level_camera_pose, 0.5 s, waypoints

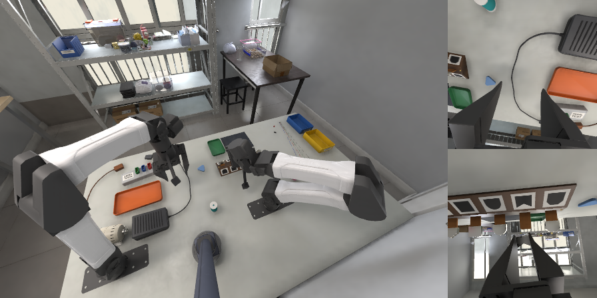R 50 566 424, -28 52 81, -91 11 -39, 24. L -188 524 302, 4 100 6, -94 5 -32, 75. Camera 641, 0 76 65, 100 0 0
R513642356472552581409511461024 L453631326504600506406505468075

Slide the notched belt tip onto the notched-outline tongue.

R511644355469549582407501464014
